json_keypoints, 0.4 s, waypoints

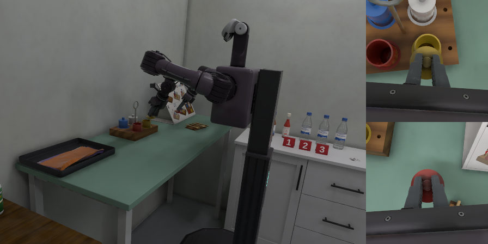R 451 -249 139, 53 11 -84, 20 -98 0, 14. L 533 -39 127, 53 -11 -84, -20 -98 0, 14. Base. Camera -240 1307 489, 38 -89 -25, -91 -41 8
{"right": {"points": [387.5, -262.6, 240.1, 447.7, -232.6, 139.3, 454.6, -266.0, 139.2]}, "left": {"points": [469.3, -25.7, 227.8, 529.7, -55.3, 127.0, 536.5, -21.9, 127.0]}, "base": [0.0, 0.0, 0.000]}

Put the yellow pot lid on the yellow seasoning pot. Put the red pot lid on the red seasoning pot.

{"right": {"points": [387.4, -262.6, 240.3, 449.0, -239.3, 139.4, 453.1, -259.1, 139.4]}, "left": {"points": [493.3, -30.9, 221.1, 555.2, -53.7, 120.4, 559.3, -34.2, 120.4]}}
